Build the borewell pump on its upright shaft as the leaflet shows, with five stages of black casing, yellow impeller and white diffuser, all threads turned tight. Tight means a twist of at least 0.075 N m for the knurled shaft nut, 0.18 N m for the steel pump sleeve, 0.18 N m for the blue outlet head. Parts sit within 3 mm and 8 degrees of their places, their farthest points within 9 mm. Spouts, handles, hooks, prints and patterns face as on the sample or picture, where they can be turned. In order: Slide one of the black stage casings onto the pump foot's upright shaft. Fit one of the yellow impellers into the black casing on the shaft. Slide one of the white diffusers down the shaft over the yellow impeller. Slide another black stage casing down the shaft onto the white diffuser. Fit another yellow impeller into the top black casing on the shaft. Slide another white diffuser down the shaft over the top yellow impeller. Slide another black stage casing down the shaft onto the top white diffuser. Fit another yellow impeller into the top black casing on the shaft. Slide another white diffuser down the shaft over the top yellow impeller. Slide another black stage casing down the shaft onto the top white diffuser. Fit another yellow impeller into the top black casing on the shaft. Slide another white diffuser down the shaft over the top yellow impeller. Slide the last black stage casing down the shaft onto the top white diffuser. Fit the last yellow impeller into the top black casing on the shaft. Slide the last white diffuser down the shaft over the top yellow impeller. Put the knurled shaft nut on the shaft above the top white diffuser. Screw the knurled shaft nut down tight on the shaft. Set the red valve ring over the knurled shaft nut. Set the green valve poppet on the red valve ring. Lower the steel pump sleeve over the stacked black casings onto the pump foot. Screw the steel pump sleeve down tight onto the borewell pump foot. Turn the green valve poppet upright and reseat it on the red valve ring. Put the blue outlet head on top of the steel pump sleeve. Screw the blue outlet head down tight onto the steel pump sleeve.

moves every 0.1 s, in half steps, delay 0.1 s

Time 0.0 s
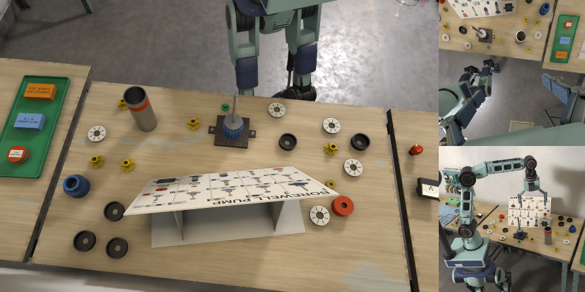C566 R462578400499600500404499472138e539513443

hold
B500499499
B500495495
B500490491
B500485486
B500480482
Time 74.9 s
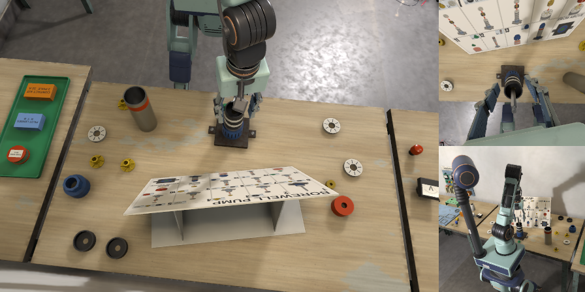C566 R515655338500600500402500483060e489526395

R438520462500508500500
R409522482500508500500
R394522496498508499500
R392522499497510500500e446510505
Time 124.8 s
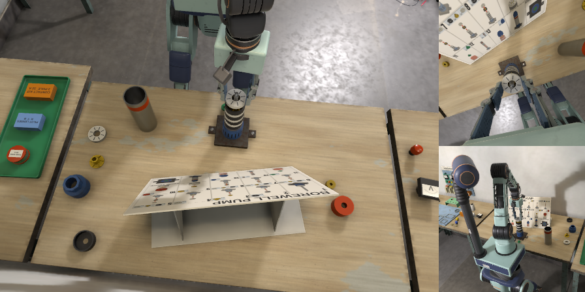C566 R515646349500600500403500525047e504516413

R500514497500538500500
R501512498500536500500
R502506501499522502500
hold
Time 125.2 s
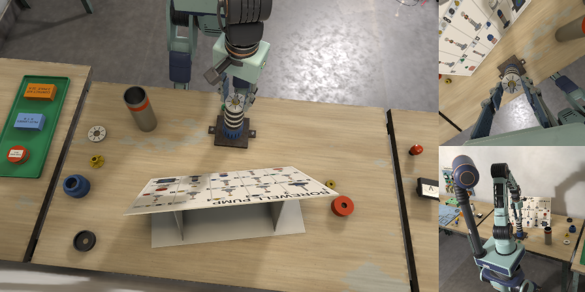C566 R515649349500600500412500548047e506517411

R500500500500500500500
hold
R500500500500500500516
R500500500500500500500
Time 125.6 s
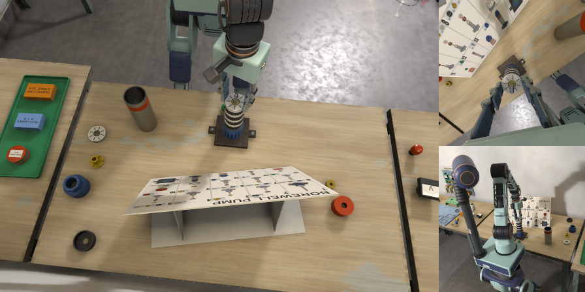C566 R515649349500600500412500548048e506517411

R500498500
hold
hold
hold
hold
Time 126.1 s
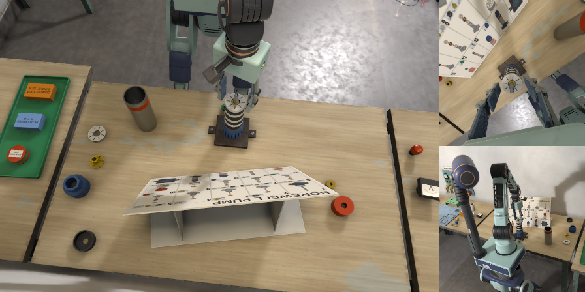C566 R515649349500600500412500548063e506517412

hold
R494476495499498502500
R483454486496494502512
R460446467496492502500
R438452446495492503500
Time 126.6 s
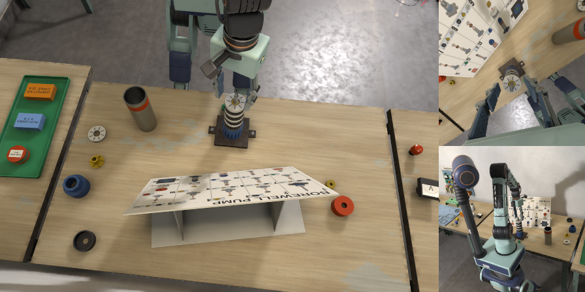C566 R511641346499600497411500545073e504515415

R424468432493492502500
R418480427492490504500
R413490426493490505500
R414496429492490504500
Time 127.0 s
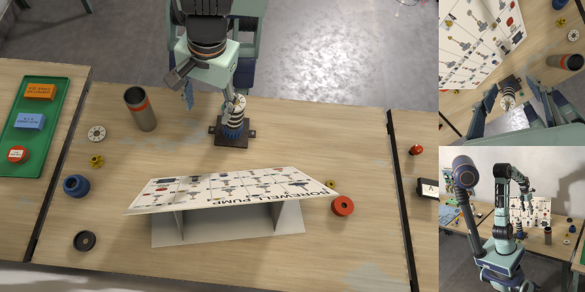C566 R493635330497600493408500538075e500518409

R411502432492492504500
R411506434492492504500
R411512434492490504500
R410516439492490504500
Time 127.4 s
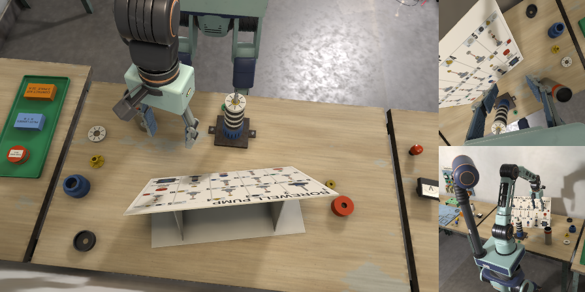C566 R474637315496599487405500532075e493524399

R408522442490490502500
R408526445490490502500
R410530446490492502500
R410532446490492502500
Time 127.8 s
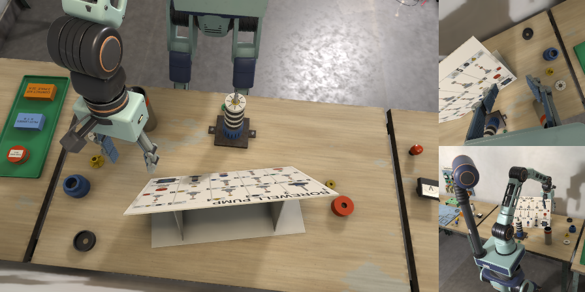C566 R454642303496598482403500525075e483532389

R407532446492490504500
R407532446492490504500
R411536444490490502500
R415540445490492502500
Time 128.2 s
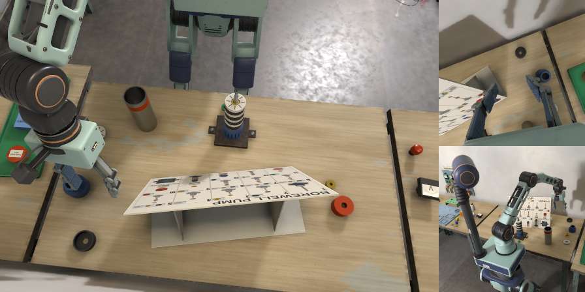C566 R434649291496597476402500518075e470545381

R424554442490492502500
R436568439490490502500
R455580442490490502500
R471584447490492502500
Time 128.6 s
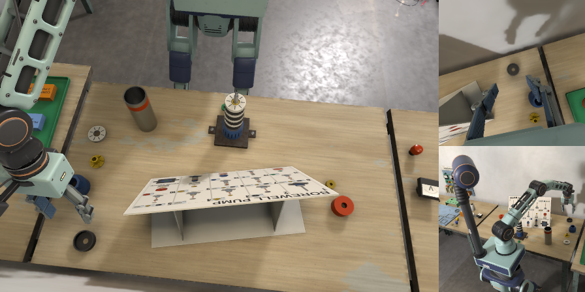C566 R420663279497595470401500511075e459565373

R486578457492492501500
R497558469493494499500
R501530483
R502510494
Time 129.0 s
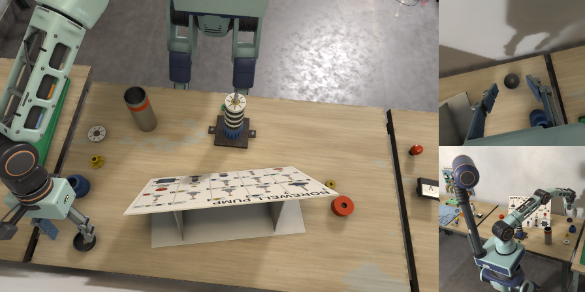C566 R417676272498594466400501507075e456580370

R504500498499500502500
hold
hold
hold
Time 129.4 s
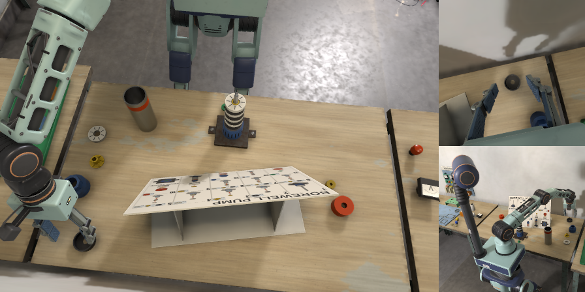C566 R418676272498594466400500507075e456579369

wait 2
R501516498500500500490
R501532498
R503548497
R503550497
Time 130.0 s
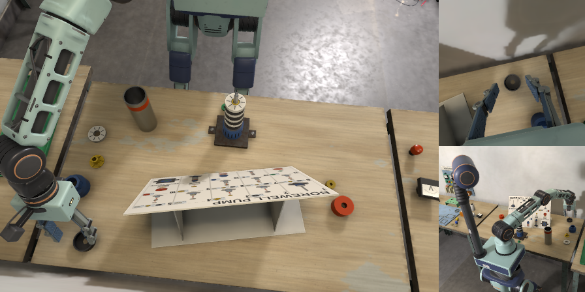C566 R418680272498594466400500507065e456583369

R503544500
R500530500
R498514499
hold
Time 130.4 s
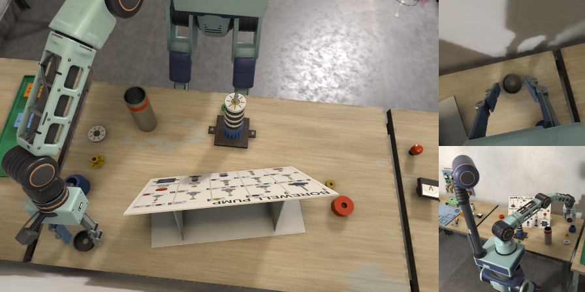C566 R419689272498594466400500507065e456588368

hold
R500498500500500500482
hold
R500500500
hold
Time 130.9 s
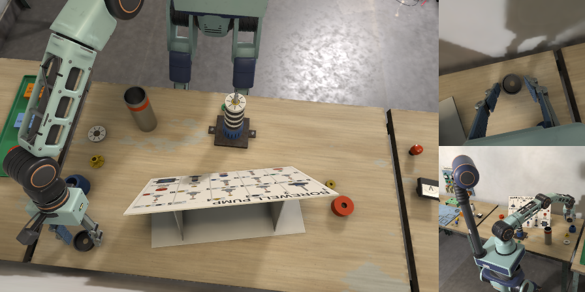C566 R418689271498594466400500507065e456588368

hold
hold
hold
hold
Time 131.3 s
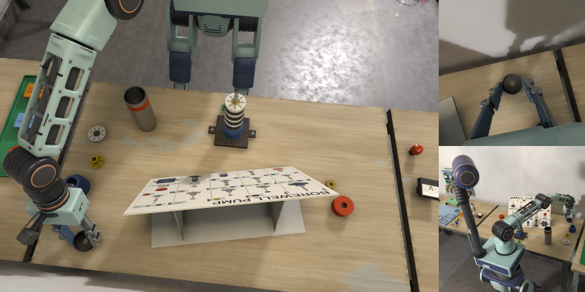C566 R418689272498594466400500507050e456588368

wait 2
R503478503
R509452508
R523424519
R537414531
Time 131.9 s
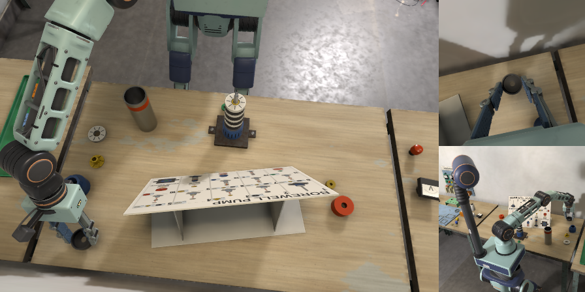C566 R421680273498594465400500507050e457577370

R546410538
R551416542
R554416545
R555418543
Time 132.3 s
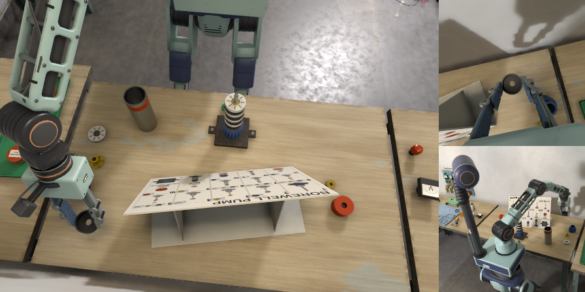C566 R432661282497594465400499507050e464553378

R554418542
R554416545
R559420548
R563426550
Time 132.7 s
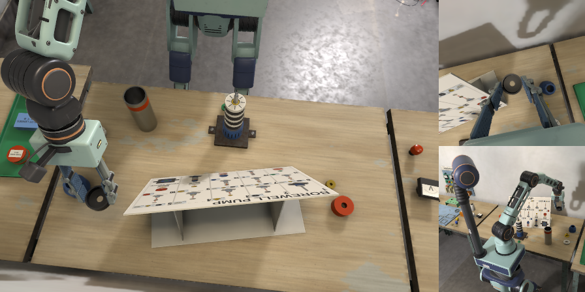C566 R444643292497594465400500506050e473535389

R567436553
R571448559
R577460564
R580470564
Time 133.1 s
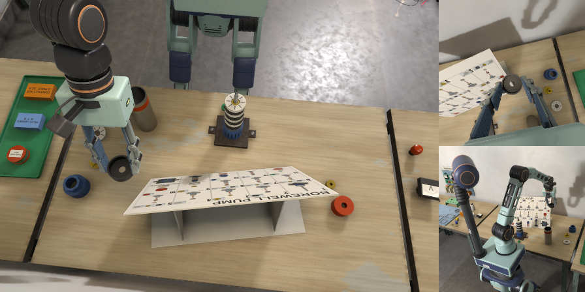C566 R459631305497594465400499506050e483523403

R583482566
R583492566
R584498567501500498500
R584498567
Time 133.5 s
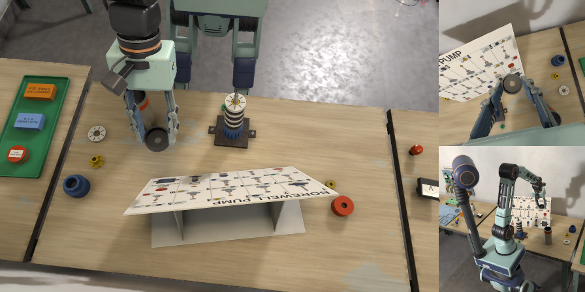C566 R477629320497594465400500506050e492515417

R584500567
R583500566
R582502568
R582506568
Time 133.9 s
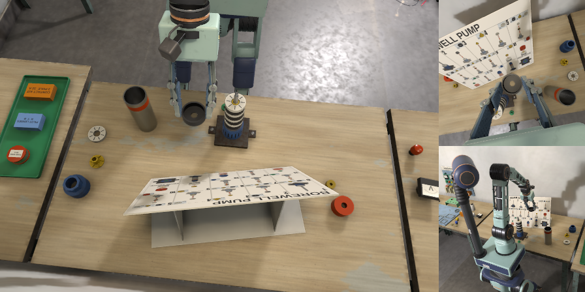C566 R496629335498594465400500506050e498511430

R583512566
R580518564
R564520551
R545520537
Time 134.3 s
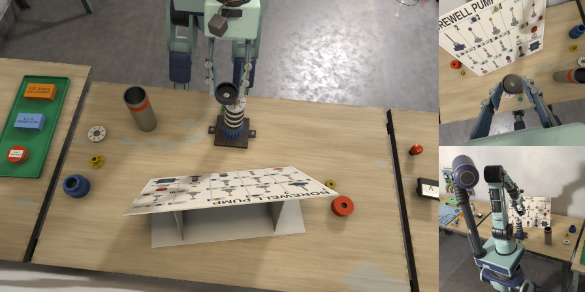C566 R512632348498594465400500506050e500510439

R523512519
hold
hold
hold
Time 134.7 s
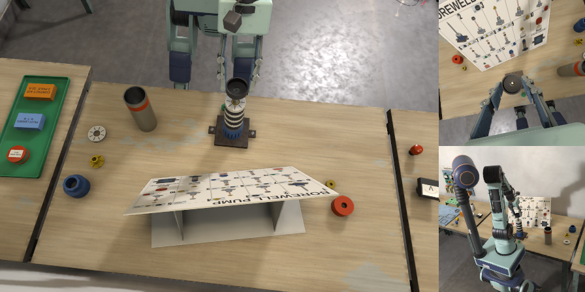C566 R515634351498594466400500506050e501510439

hold
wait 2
R500504500
R502508501
R502518501
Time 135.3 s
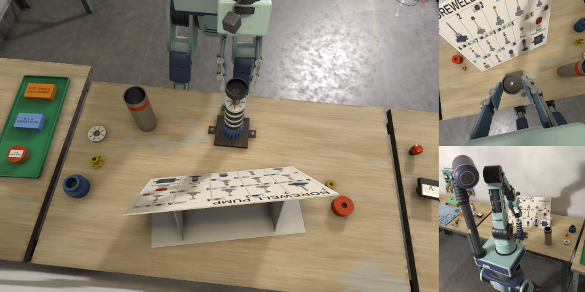C566 R515634351498594466400500506050e501510439

R501526498
R501536498
R500542500
R499536502499502502500
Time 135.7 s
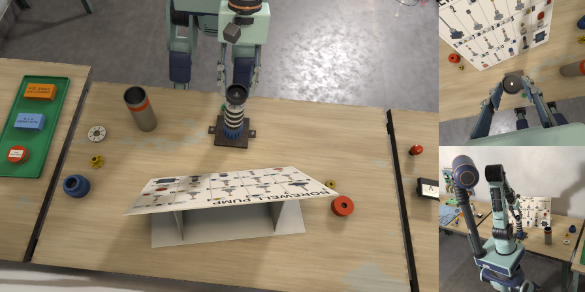C566 R515642351498594466400500506050e501511432

R500526500
R500514500500500500500
hold
hold
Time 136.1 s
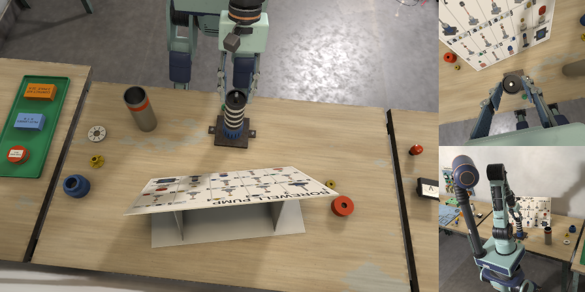C566 R515645351498594466400500506050e502512429

hold
R500500500500500500515
hold
hold
hold
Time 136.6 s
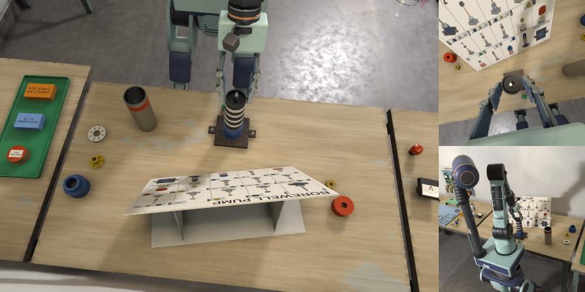C566 R515645351498594466400500506065e502512429

hold
hold
R499478492
R498456480
R493452461503500500500
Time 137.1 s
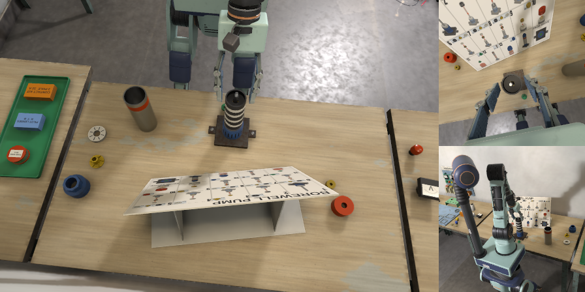C566 R515642350498594466400500506065e501511432

R480460442506500499480
R448474441508500499500
R415484455508500499500
R395492473508500499500
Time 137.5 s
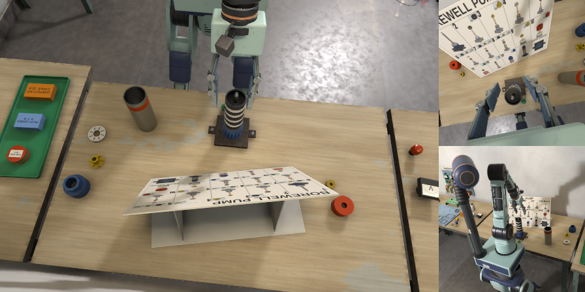C566 R507635339498595470400500507065e499512426

R389496481507500501500
R388500485507500501500
R389502486508500499500
R389502486508500499500
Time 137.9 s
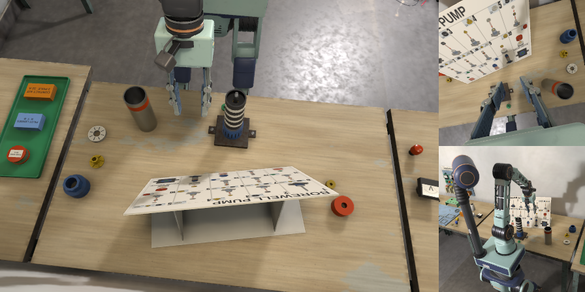C566 R483634334499597476400501507045e492514420

R385504485509500502500
R389510486509500502500
R391522487509500502500
R394536487508500499500
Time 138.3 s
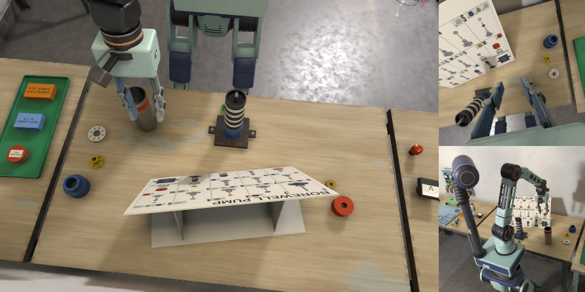C566 R459636331499599483400500507045e482519410

R399548487508500499500
R406562487507500501500
R418574489509500502500
R427582491509500502500
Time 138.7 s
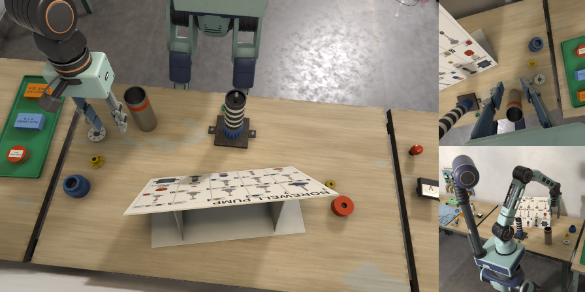C566 R438647328500600490400501506045e470530398

R432590491507500501500
R435592490507500501500
R437590492507500501500
R450572492506500502500
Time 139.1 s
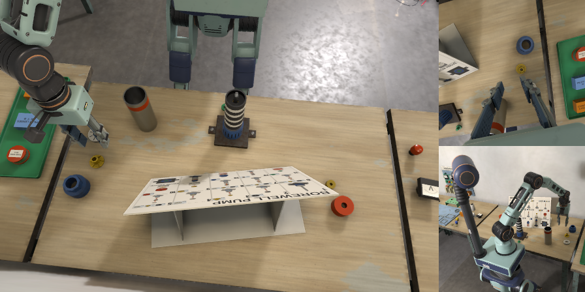C566 R423667326501600497400501506045e458546386

R464552496503500503500
R481528497502500501500
hold
hold
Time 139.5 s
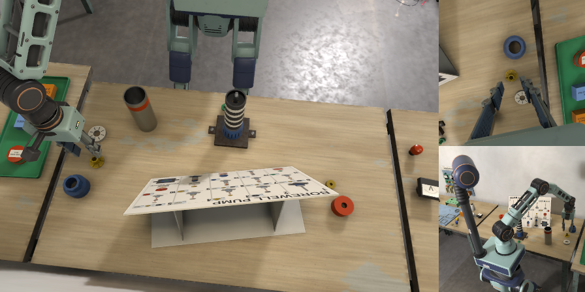C566 R416676325501600500400501506045e455553383

hold
hold
hold
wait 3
R501514498500504500486
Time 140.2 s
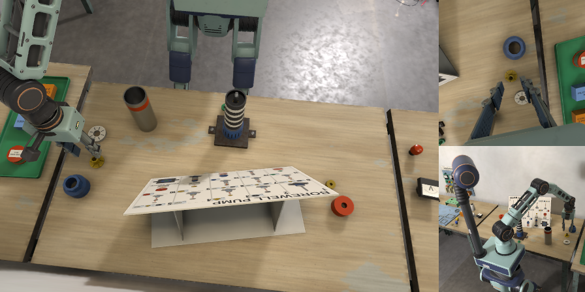C566 R416676325500600500400500506045e455553383

R503530497500510500500
R503540497500512500500
R503540497500510500500
R501530498500510500500
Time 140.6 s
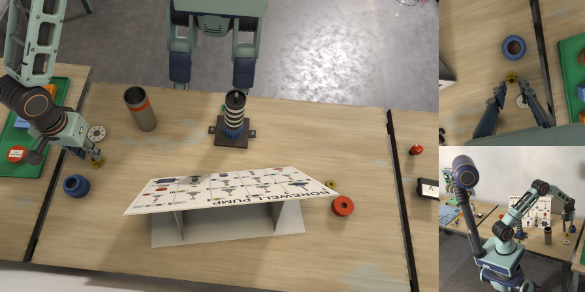C566 R417683325500600500401500513031e454557380

R500520500500510500500
R500512500
hold
R501502498
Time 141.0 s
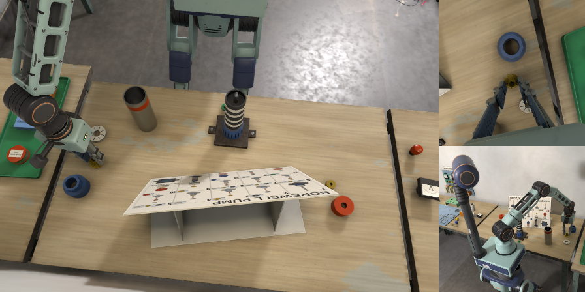C566 R417687325500600500402500518031e454559379

R500500500499500502482
hold
hold
hold
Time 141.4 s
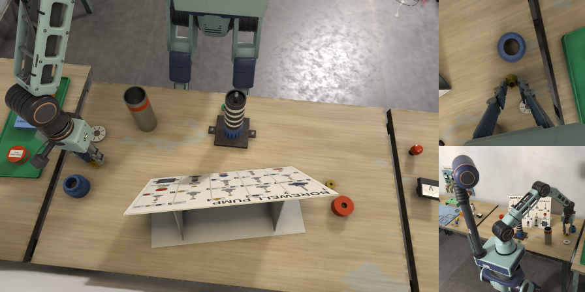C566 R417687325500600500402500518019e454559379

hold
hold
R500500500500500500496
hold
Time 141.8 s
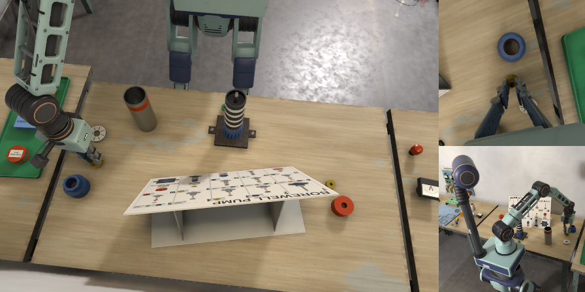C566 R417687325500600500402500518016e454559379

hold
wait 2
R507478501
R517454504
R544436510
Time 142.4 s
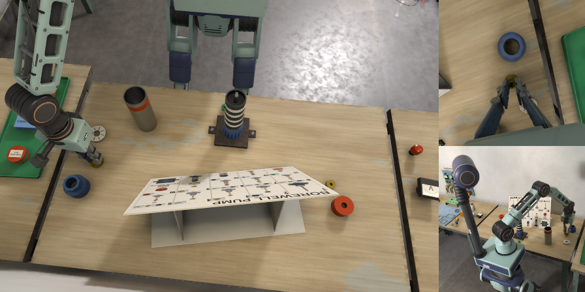C566 R418684325500600499402500518016e456555381

R568434518501498498500
R584436521
R590442523501498498500
R593444523
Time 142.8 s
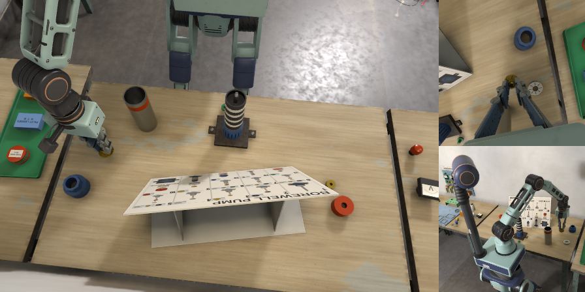C566 R433670329500600499401500517016e467540387

R593444523501498498500
R593446523
R593446523503498500500
R593446523
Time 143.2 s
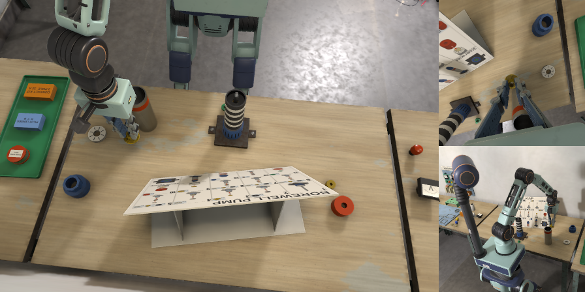C566 R453658334500600499401500516016e480528396

R593446523501498498500
R593444523
R593444523501496498500
R591446521
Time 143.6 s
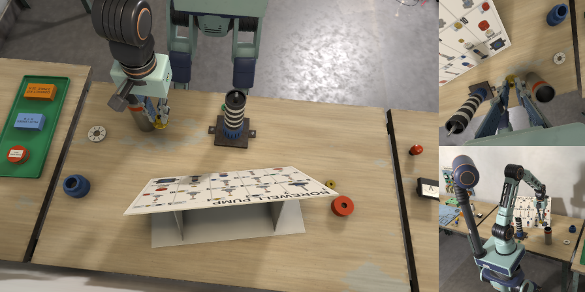C566 R473646339499600499401499514016e490519407

R594446521501498498500
R595448524
R593452523501498498500
R597464524
